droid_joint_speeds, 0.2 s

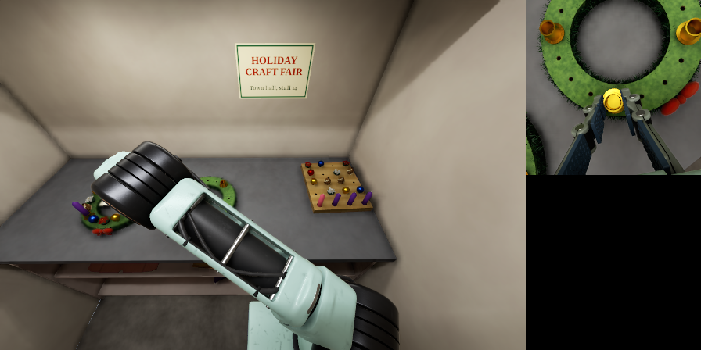R joints -65 58 -12 72 -13 49 93, 444 476 74, 31 -15 -94, -45 -89 -1, 26. Torso joints 389. Base. Camera 0 134 727, 70 0 -72, -1 -100 0

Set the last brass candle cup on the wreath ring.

[0.00, 0.02, 0.00, 0.00, 0.00, -0.02, 0.01, 0.88, -0.001, 0.000, 0.000, 0.00]
